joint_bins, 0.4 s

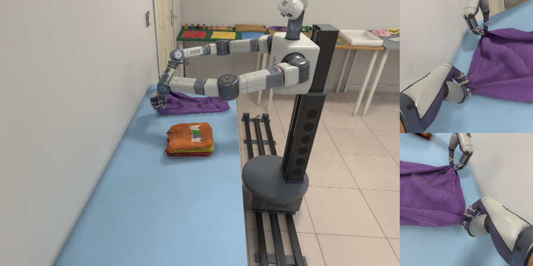R joints 76 28 -76 54 97 -57 -30, 718 -159 48, -5 4 -100, 65 76 0, 0, tips 16 43 122, 20 58 125, 4 56 124, -12 54 122, -28 56 109. L joints 80 13 -82 38 104 -57 -37, 738 72 46, -5 -4 -100, -58 81 0, 0, tips 17 -42 122, 21 -58 125, 4 -56 125, -13 -52 122, -27 -54 109. Torso joints 603. Base. Camera 552 1505 816, -2 -84 -55, -100 1 1

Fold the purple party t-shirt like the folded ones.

130 128 125 125 126 120 129 0 128 128 128 128 128 128 128 128 128 128 128 128 128 128 128 130 128 124 126 124 122 134 0 128 128 128 128 128 128 128 128 128 128 128 128 128 128 128 128 128 128 128
